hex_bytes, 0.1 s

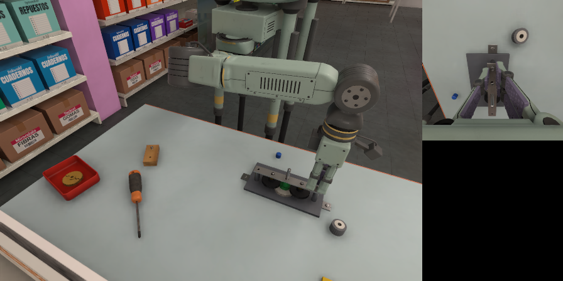R 253 446 397, 0 100 0, -45 0 -89, 13. Base. Camera 520, 0 63 78, 100 0 0

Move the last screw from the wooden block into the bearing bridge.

8008007DF800800800E52800800800
